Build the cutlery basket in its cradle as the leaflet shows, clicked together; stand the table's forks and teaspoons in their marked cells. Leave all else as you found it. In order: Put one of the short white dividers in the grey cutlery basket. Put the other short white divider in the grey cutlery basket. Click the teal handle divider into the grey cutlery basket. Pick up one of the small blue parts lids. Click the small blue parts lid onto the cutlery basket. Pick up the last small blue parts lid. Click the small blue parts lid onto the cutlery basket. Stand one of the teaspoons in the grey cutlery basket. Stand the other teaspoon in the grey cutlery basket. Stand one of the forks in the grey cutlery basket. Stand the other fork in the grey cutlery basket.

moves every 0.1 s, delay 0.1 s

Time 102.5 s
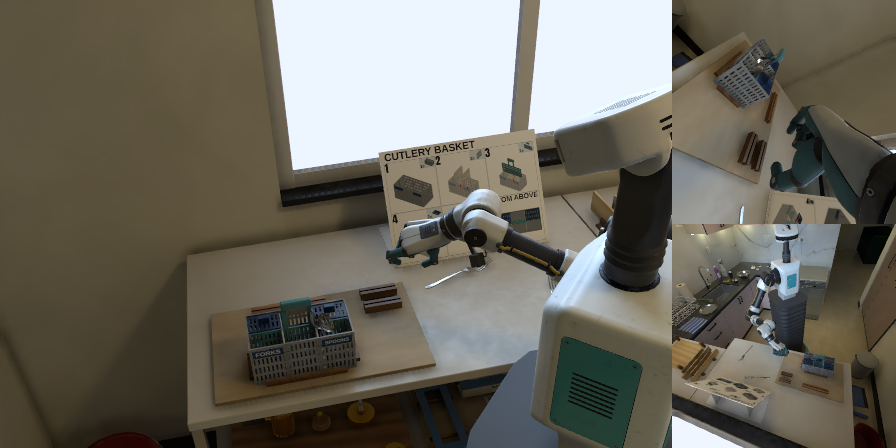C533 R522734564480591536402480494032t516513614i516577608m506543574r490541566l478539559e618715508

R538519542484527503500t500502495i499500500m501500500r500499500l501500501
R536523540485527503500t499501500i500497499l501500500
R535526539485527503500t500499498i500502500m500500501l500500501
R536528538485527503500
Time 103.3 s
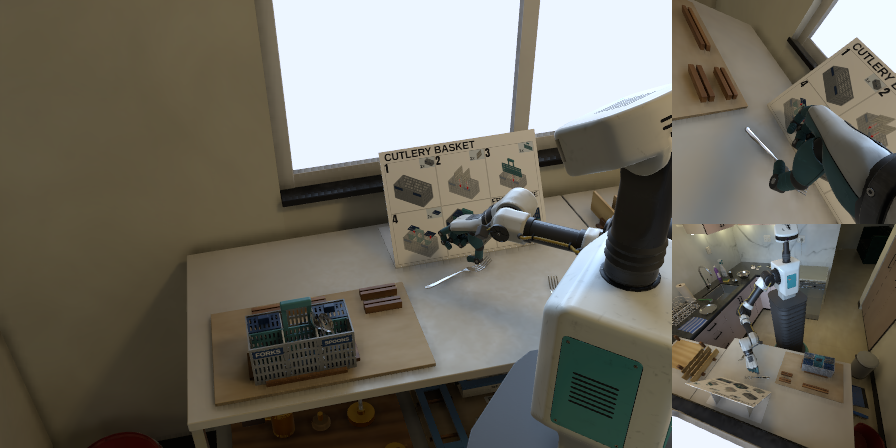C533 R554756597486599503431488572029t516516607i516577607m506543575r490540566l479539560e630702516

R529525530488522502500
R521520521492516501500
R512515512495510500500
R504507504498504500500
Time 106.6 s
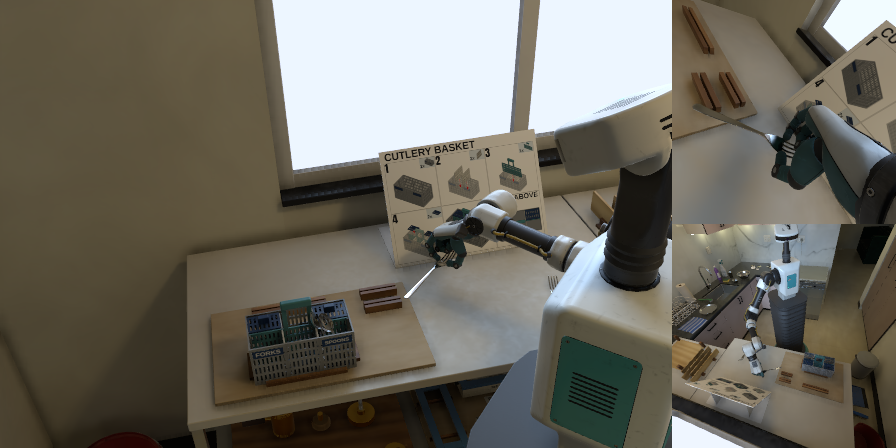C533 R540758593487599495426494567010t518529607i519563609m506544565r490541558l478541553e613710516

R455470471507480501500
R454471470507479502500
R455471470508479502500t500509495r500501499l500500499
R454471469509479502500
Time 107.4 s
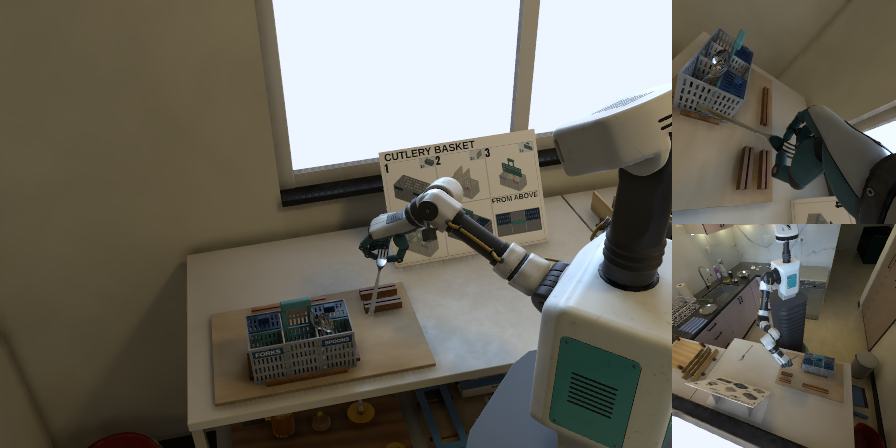C533 R502736571483598511402482511010t518529607i518563609m506545563r490542556l478541551e586717510

R455475468513479505500
R455477468513479505500
R455477467514479506500
R455478467514479507500
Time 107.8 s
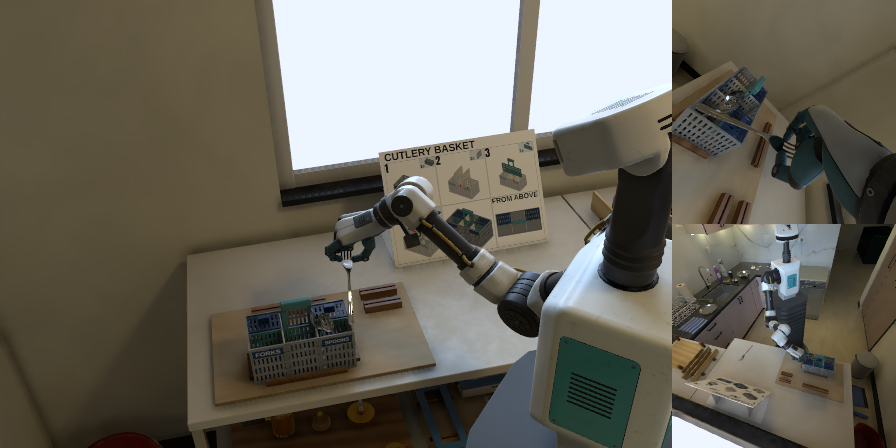C533 R482726558472593522405476478010t518529607i518563608m506545563r490542556l478541551e569716504

R456479467515480507500
R456480467516480508500
R457480467516480508500
R457481466517480509500
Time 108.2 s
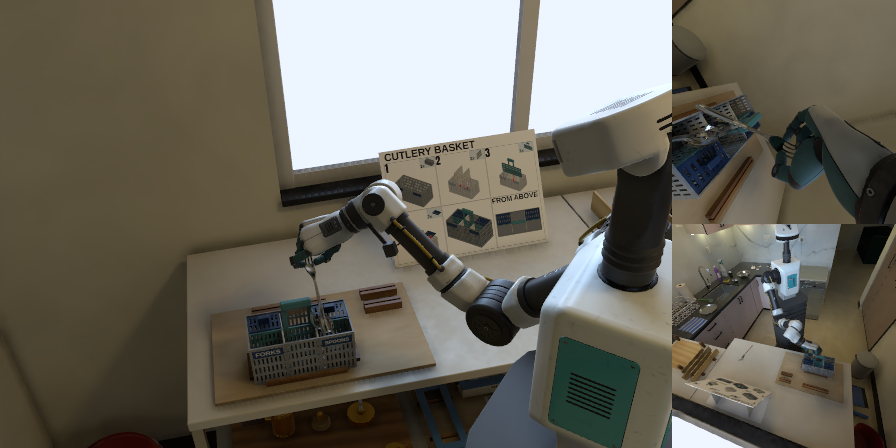C533 R462717546455584531419477446010t518529607i518563608m506545563r490542556l478541551e553713496

R456482466518480510500
R455484468518480511500
R454485471518480511500
R454489477517481510500
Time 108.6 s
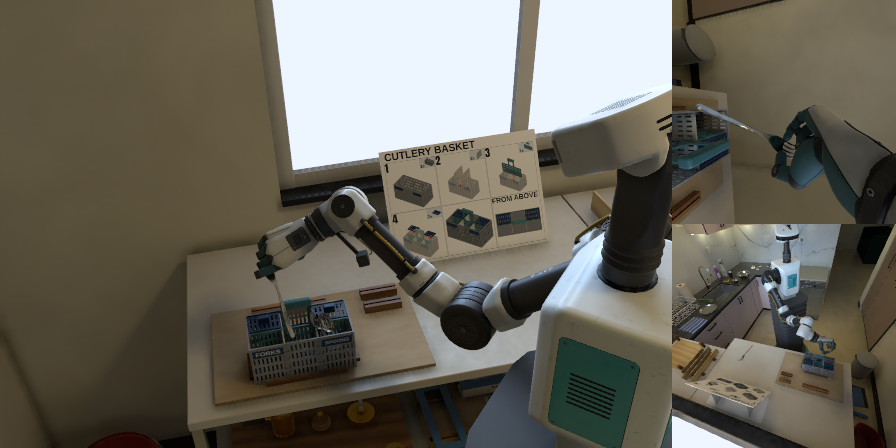C533 R442710533435568534442485420010t518529607i518563608m506545563r490542556l478541551e541706489

R456493484516484510500
R467498491512488508500
R479502495508492506500
R491501498
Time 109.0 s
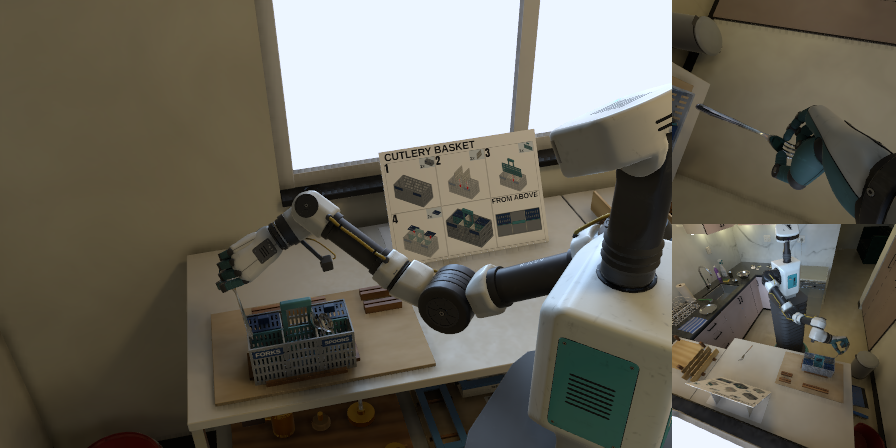C533 R423707526420551530464498407010t518529607i518563608m506545563r490542556l478541551e531695489

hold
hold
hold
R501499498501500500500
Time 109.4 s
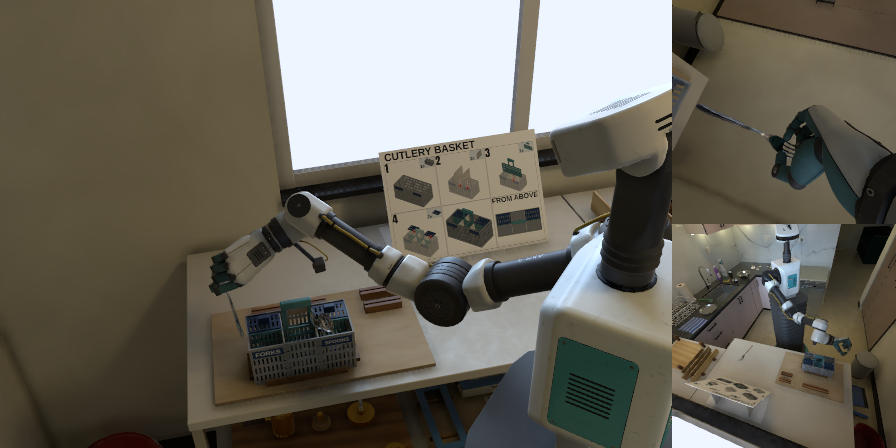C533 R421707526417548529466500406010t518529607i518563608m506545563r490542556l478541551e530693489

hold
R506501500500500499500
R518503504500500497500
R523512504500500496500
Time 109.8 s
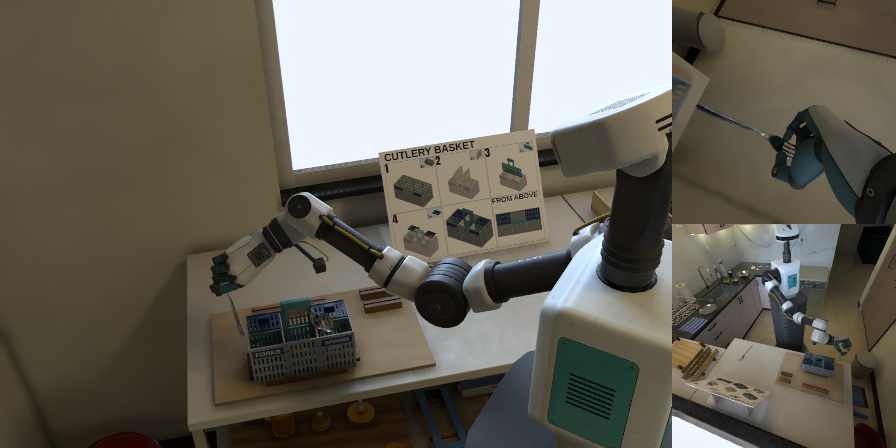C533 R422708526418548530467501406010t518529607i518563608m506545563r490542556l478541551e531694489

R518523501
R510532498
R503535496
R500536494
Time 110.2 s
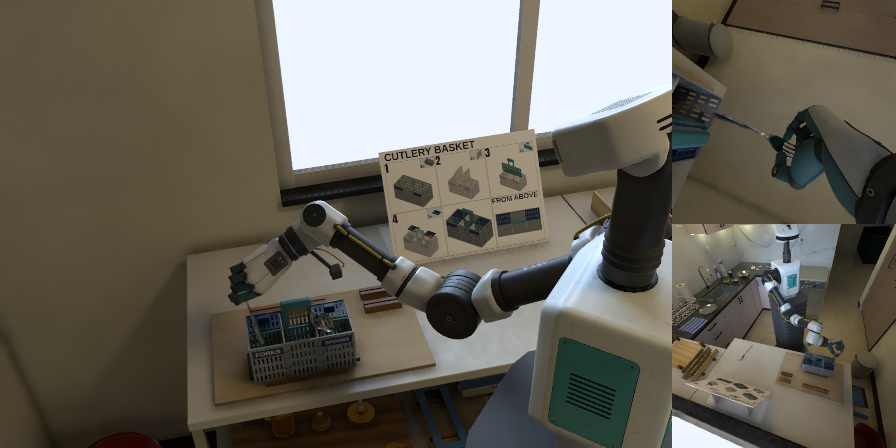C533 R429717527419551530467502406010t518529607i518563608m506545563r490542556l478541551e536701489

R499535493
R499531494
R500525495
R500515497
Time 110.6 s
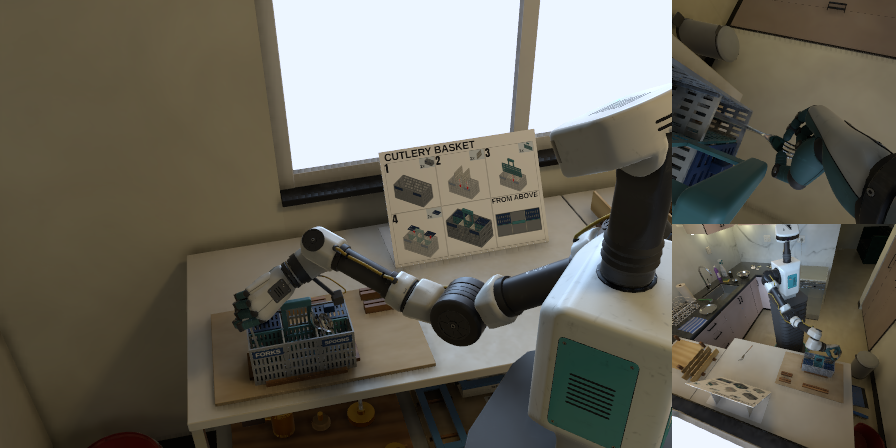C533 R429733525419551529467502406010t518529607i518563608m506545563r490542556l478541551e537703488

R501506497
hold
hold
hold
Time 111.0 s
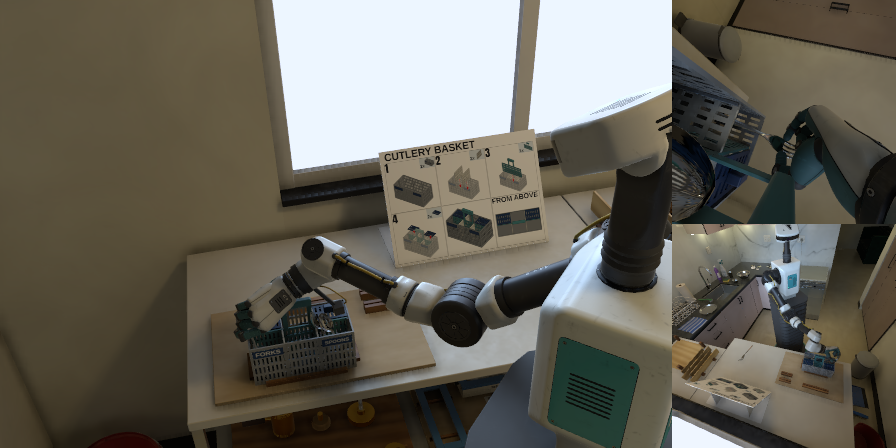C533 R429737525419551530467502406010t518529607i518563608m506545563r490542556l478541551e538704487

hold
R500498499t500507496i502492496r500501500
Rt500502499i501497499
Rt500499500i500501500r500499500
Rt500496501i499503500r500499500
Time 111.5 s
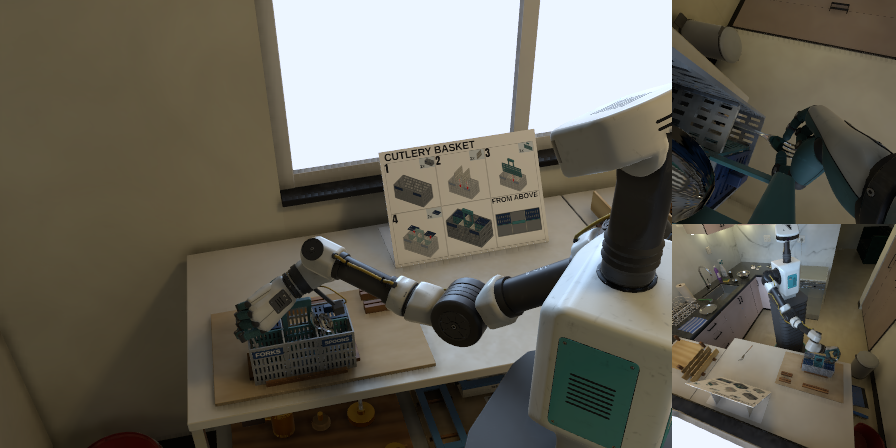C533 R429737525419551529467502406010t518529607i518563609m506545563r490543556l478541551e538704488

Rt500494501i499506500
R501498498t498487500i498514499m500499505r500499504l501499504
Rt498491500m500498507l500499503
Rt499495499m500498507r500499507l501498505
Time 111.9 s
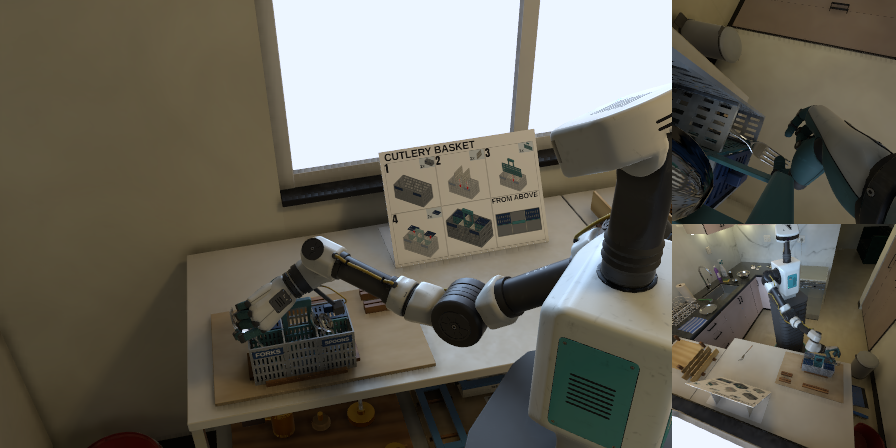C533 R429737525419551529467502406025t517519608i517573608m506544565r490541558l478541553e538704488

Rt500499499m500500506l500499503
Rm500501505r500500504l500500503
Rl500500503
Rr500500502l501500502
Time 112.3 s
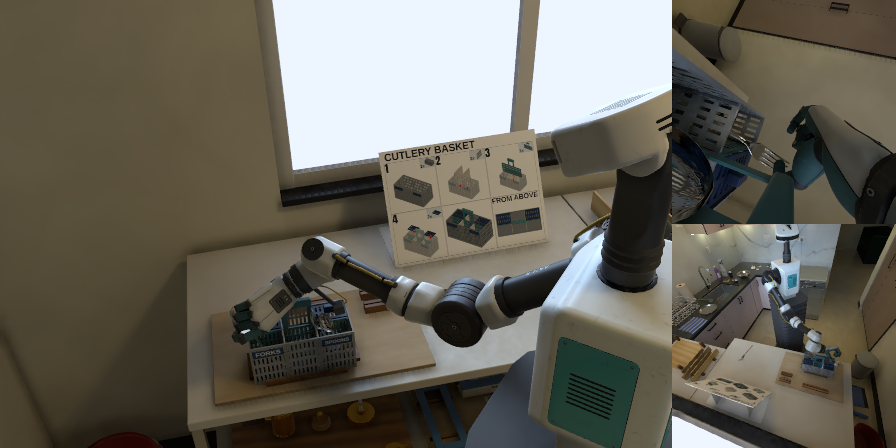C533 R429737525419551529467502406029t516516607i516578608m506543573r490540564l478540557e538704487

R501497498
Rl500500501
R503496498l500500501
R510489496
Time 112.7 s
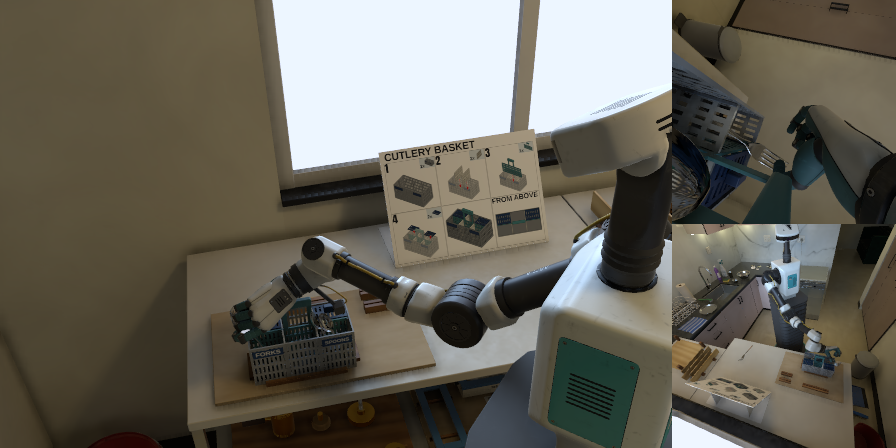C533 R429737525419551529467502406030t516516607i516578608m506544574r490540566l479539559e538704487

R517480496
R519470511498501499500
R518465530494503498500
R520471544490505496500
